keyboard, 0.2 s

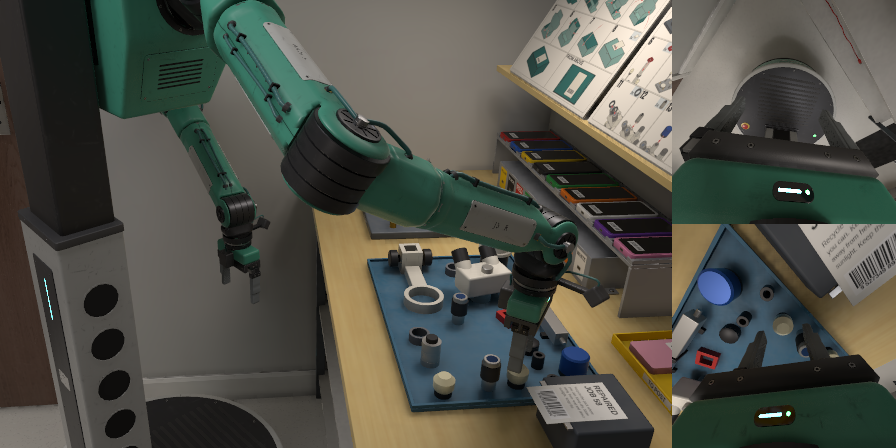R 299 625 853, -2 100 0, -48 -1 -88, 54. L -221 842 1399, 0 100 0, 68 0 -73, 110. Base. Camera 1494, 1 43 90, 100 -2 0

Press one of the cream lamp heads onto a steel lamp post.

R> a1 f13 w1
